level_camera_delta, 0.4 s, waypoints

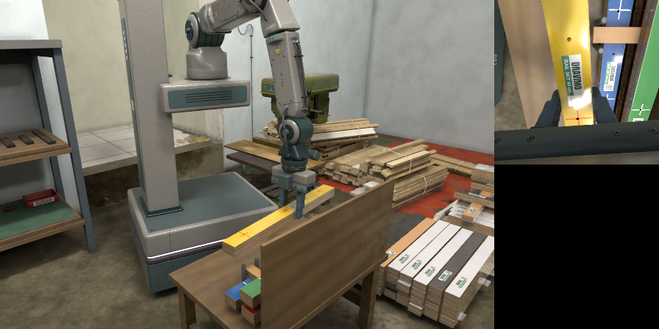R 114 443 882, -3 100 -4, 74 0 -68, 40. Base. Camera 831, 0 33 94, 100 1 0

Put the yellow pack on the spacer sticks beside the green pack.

R521531430499511500490 B500500500
